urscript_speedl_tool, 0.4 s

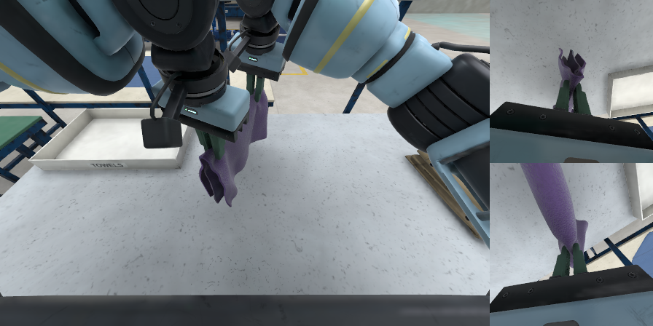R 25 208 403, -1 97 26, -92 -11 38, 8. L -54 210 207, -1 99 14, -91 -7 41, 9. Base. Head 0 50. Camera 417, 0 77 64, 100 0 0

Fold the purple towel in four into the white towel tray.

speedl(in_tool([-0.003, 0.001, -0.004, -0.02, -0.04, 0.16]), a=5) # right
rq_move(242) # right
speedl(in_tool([-0.005, 0.033, -0.002, -0.01, -0.04, 0.14]), a=5) # left
rq_move(244) # left
set_base([0.000, 0.000, 0.000])
set_head([0.00, 0.00])
